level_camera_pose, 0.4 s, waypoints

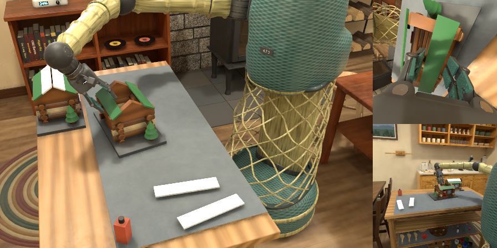R -293 694 1144, 47 85 25, -75 53 -40, 52. Base. Camera 851, 0 57 82, 100 1 0
R427674536547585525425553460052 B500500500

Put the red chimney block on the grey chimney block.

R422664534547585525425553460052
